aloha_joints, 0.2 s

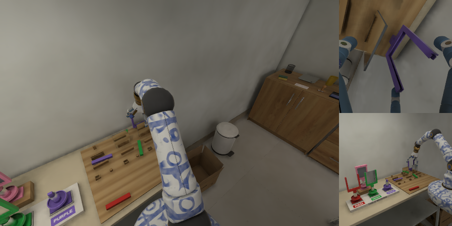R joints 17 44 1 74 6 44 -19, 681 -156 1005, 32 -1 -95, 95 -1 32, 135, tips 0 -75 146, 66 38 146, -65 38 146. Torso joints 584. Base. Camera 9 101 1618, 62 -45 -65, -59 -81 0
[0.288, 0.763, 0.017, 1.296, 0.098, 0.770, -0.328, 0.95, 0.000, -0.075, 0.146, 0.066, 0.038, 0.146, -0.065, 0.038, 0.146, 0.584, 0.000, 0.000, 0.000]

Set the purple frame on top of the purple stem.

[0.288, 0.765, 0.018, 1.299, 0.098, 0.764, -0.329, 0.95, 0.000, -0.075, 0.146, 0.065, 0.038, 0.146, -0.065, 0.038, 0.146, 0.584, 0.000, 0.000, 0.000]
